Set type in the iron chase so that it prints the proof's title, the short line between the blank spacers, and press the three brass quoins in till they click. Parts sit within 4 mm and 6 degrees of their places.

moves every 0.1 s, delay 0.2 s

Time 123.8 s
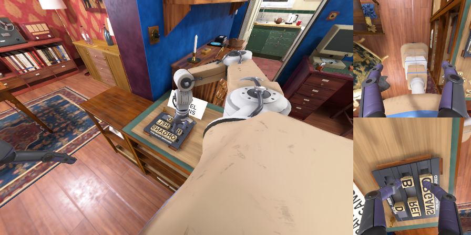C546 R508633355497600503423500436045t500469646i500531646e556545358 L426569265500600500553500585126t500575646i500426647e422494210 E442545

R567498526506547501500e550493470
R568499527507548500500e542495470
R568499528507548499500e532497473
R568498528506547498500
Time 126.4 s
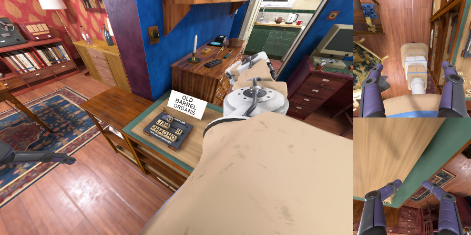C546 R606637396534594496510501600045t500469646i500531646e571546351 L426570265500600500553500585126t500575646i500426647e422495210 E442545

hold
hold
B497500500
B487501500
B473502500
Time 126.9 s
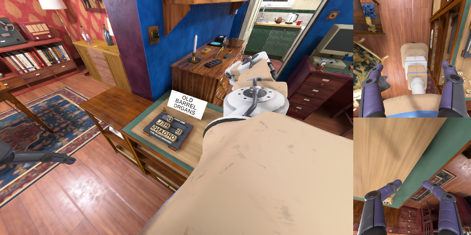C546 R606637396534594496510501600045t500469646i500531646e571546351 L426570265500600500553500585126t500575646i500426647e422495209 E442545

B459503501
B448504501
B442505501
B437505501
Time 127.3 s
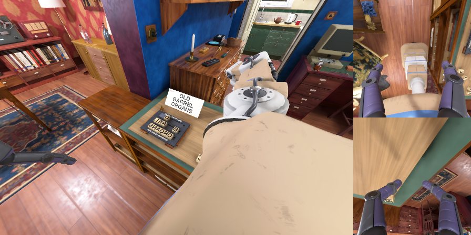C546 R607637395534594496510501600045t500469646i500531646e573545350 L427570264500600499553500585126t500575646i500426647e423494208 E442545

B437505501
B440505500
B448504500
B458503500
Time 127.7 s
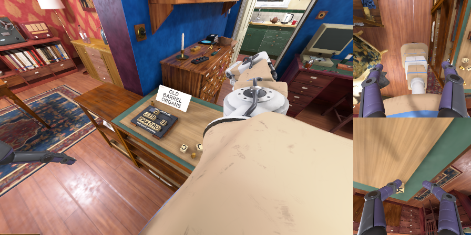C546 R606637396534594496510500600045t500469646i500531646e573546350 L426569265500600500553500585126t500575646i500426647e423494208 E442545

B472502500
B486501500
hold
hold
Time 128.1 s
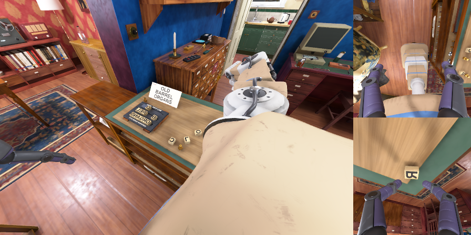C546 R605637397534594496510500600045t500469646i500531646e569546352 L425569265500600500553500585126t500575646i500426647e420495211 E442545

hold
hold
hold
R499509498t500501500i500498500
